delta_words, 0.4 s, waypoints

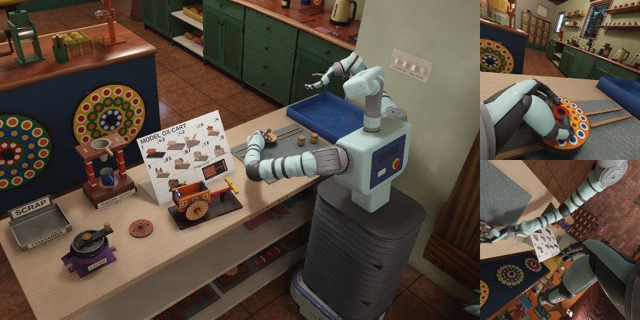R 360 866 1775, -80 36 48, -42 26 -87, 72, tips 12 -3 104, 18 81 105, 4 81 106. L 196 1235 1863, 72 47 51, 58 0 -81, 14, tips 14 -20 91, 14 -57 92, 5 -37 57. Base. Camera 2088, 2 60 80, 100 -4 0

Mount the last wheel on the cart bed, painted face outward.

R right 0 tipaway 0 open 1t500500500i500500500m500500500 L up 5 tipaway 0 close 14t500494498i501507497m500500497 B500500500
